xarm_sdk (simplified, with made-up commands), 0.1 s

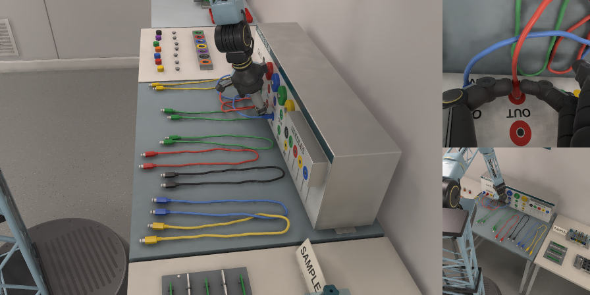R 740 -199 896, 39 -3 -92, 31 94 10, 8, tips 0 -17 157, 30 94 177, 0 15 161, -30 94 176. Camera 34 -1026 1566, 44 65 -62, 84 -55 3
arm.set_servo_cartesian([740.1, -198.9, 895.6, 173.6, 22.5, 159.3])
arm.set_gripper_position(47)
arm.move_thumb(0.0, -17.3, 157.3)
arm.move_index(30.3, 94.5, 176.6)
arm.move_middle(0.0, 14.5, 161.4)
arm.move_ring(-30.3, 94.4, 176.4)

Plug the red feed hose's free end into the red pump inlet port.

arm.set_servo_cartesian([746.6, -202.2, 897.5, 173.5, 22.6, 159.1])
arm.set_gripper_position(0)
arm.move_thumb(0.0, 5.7, 142.3)
arm.move_index(30.3, 94.3, 176.7)
arm.move_middle(0.0, -23.5, 130.4)
arm.move_ring(-30.3, 93.8, 176.8)
